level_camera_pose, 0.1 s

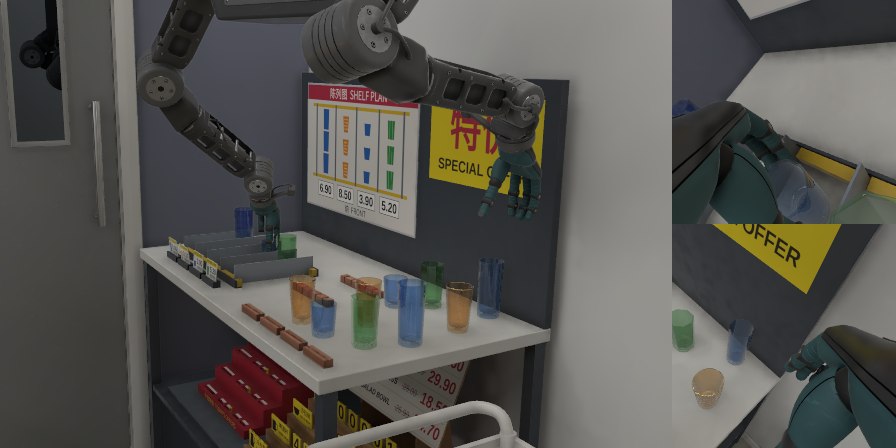R 297 249 1318, -24 97 3, 65 14 74, 96, tips 15 -12 123, 21 106 124, 4 106 125, -13 107 122. L -165 459 1932, 1 100 0, -5 0 -100, 61, tips 15 -9 124, 24 -85 126, 6 -84 125, -10 -40 66. Base. Camera 519, 0 20 98, 100 -1 0
R574562580476597503565514574096t500500500i500500500m500500500r500500500 L459615733501600500495500400061t500500500i500500500m500500500r500500500 B500500500

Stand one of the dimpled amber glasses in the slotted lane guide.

L459612733501600500495500400061i500499500m500498500
